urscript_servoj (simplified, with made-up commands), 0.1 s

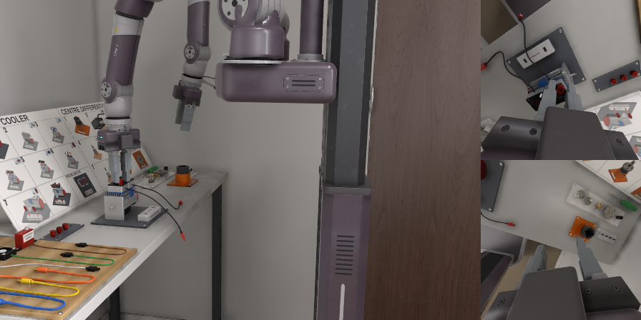R joints 23 8 57 113 4 -13 -58, 322 -305 984, 24 -12 -96, 48 -85 22, 52. L joints -28 51 36 76 2 18 164, 411 -1 878, -1 -1 -100, 68 73 -1, 19. Torso joints 852. Base. Camera -41 1166 1159, 12 -97 -19, -99 -12 1
right: servoj([0.4035, 0.1375, 0.9884, 1.9770, 0.0699, -0.2320, -1.0103])
right: rq_move(114)
left: servoj([-0.4916, 0.8849, 0.6305, 1.3211, 0.0282, 0.3059, 2.8580])
left: rq_move(204)
set_torso([0.852])
set_base([0.000, 0.000, 0.0000])

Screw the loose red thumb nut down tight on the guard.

left: servoj([-0.4918, 0.8849, 0.6298, 1.3208, 0.0270, 0.3076, 2.8583])
left: rq_move(228)
set_base([0.000, 0.000, -0.0001])
